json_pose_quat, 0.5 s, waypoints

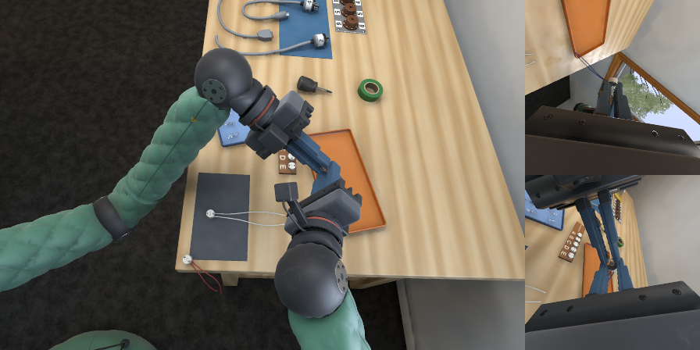R 814 -3 166, 80 48 -36, 52 -25 82, 16. L 811 19 175, 32 -84 -44, 50 -25 83, 7. Camera 546 -77 643, 33 27 -90, 75 -65 9
{"right": {"position": [0.814, -0.003, 0.166], "rotation": [0.148, 0.572, 0.596, 0.544], "gripper": 0.016}, "left": {"position": [0.811, 0.019, 0.175], "rotation": [0.529, 0.789, 0.311, -0.006], "gripper": 0.007}}

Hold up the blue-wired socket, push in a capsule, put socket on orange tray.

{"right": {"position": [0.811, -0.003, 0.169], "rotation": [0.146, 0.570, 0.596, 0.547], "gripper": 0.001}, "left": {"position": [0.811, 0.016, 0.174], "rotation": [0.512, 0.790, 0.335, 0.034], "gripper": 0.000}}
